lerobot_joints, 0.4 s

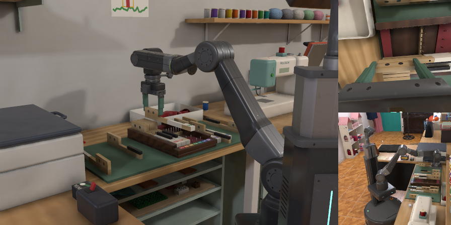R joints -46 47 40 0 93 95, 556 416 124, 0 0 -100, -76 -65 0, 89. Torso joints 226. Base. Camera -905 351 469, 97 0 -24, 0 -100 0
{"j1.pos": -45.8, "j2.pos": 46.8, "j3.pos": 39.8, "j4.pos": -0.3, "j5.pos": 93.2, "j6.pos": 94.9, "grip.pos": 81, "t1.pos": 226.1, "forward.pos": 0.0, "left.pos": 0.0, "turn_left.pos": 0.0}

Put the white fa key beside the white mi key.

{"j1.pos": -45.9, "j2.pos": 46.7, "j3.pos": 40.4, "j4.pos": -0.3, "j5.pos": 92.8, "j6.pos": 95.0, "grip.pos": 69, "t1.pos": 226.1, "forward.pos": -0.1, "left.pos": -0.2, "turn_left.pos": 0.0}
